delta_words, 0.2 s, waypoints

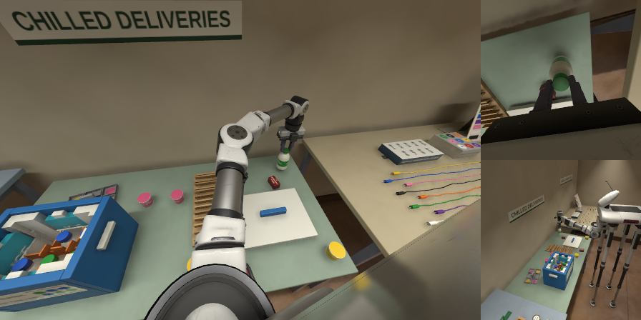R 225 511 606, -2 100 0, 98 2 17, 30. Base. Camera 660, 0 70 72, 100 0 0

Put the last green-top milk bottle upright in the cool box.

R left 99 up 39 near 44 tipaway 0 close 9 B500500500
